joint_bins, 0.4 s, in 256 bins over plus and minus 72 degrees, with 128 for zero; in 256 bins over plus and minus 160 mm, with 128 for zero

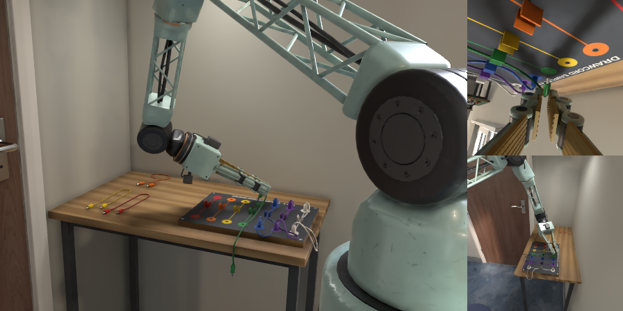R joints 38 63 96 -60 71 159, 415 -653 869, -76 -45 -48, 51 -86 0, 9. Torso joints 162. Base. Camera 85 531 1284, 32 -91 -25, -94 -34 3

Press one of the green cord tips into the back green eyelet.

128 130 127 128 129 130 8 128 128 128 128
